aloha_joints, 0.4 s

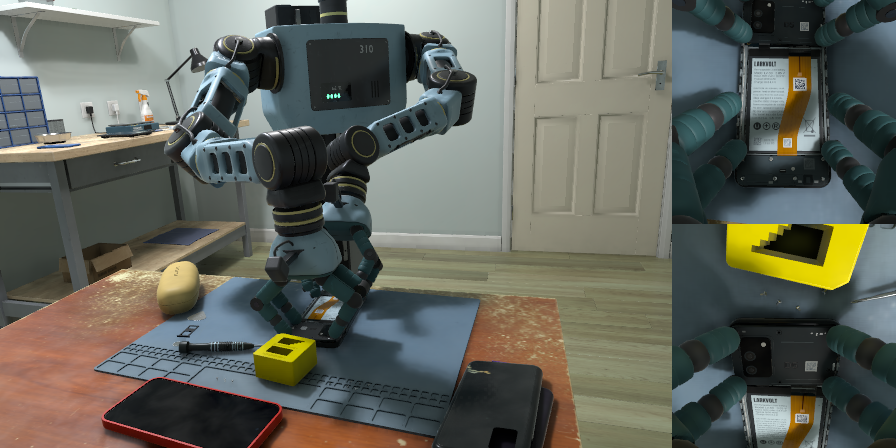R joints 50 32 -37 61 -131 92 -36, 581 -314 11, 5 4 -100, -67 -74 -7, 48, tips 19 -33 116, 19 32 117, -19 33 116, -19 -33 117. L joints 69 -19 -96 53 -132 49 -46, 508 -249 31, 46 -41 -79, -67 -74 0, 54, tips 19 35 131, 19 -35 131, -19 -35 131, -19 35 131. Torso joints 624. Camera 1122 -526 304, -88 41 -26, 44 90 -7
[1.208, -0.333, -1.679, 0.919, -2.308, 0.848, -0.796, 0.48, 0.019, 0.035, 0.131, 0.019, -0.035, 0.131, -0.019, -0.035, 0.131, -0.019, 0.035, 0.131, 0.866, 0.554, -0.653, 1.072, -2.280, 1.602, -0.626, 0.43, 0.019, -0.033, 0.116, 0.019, 0.032, 0.117, -0.019, 0.033, 0.116, -0.019, -0.033, 0.117, 0.624]

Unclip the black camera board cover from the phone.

[1.194, -0.343, -1.687, 0.891, -2.310, 0.830, -0.803, 0.48, 0.019, 0.035, 0.131, 0.019, -0.035, 0.131, -0.019, -0.039, 0.132, -0.019, 0.038, 0.132, 0.805, 0.605, -0.597, 1.150, -2.222, 1.553, -0.642, 0.28, 0.019, -0.011, 0.106, 0.019, 0.002, 0.101, -0.019, 0.002, 0.100, -0.019, -0.002, 0.101, 0.623]
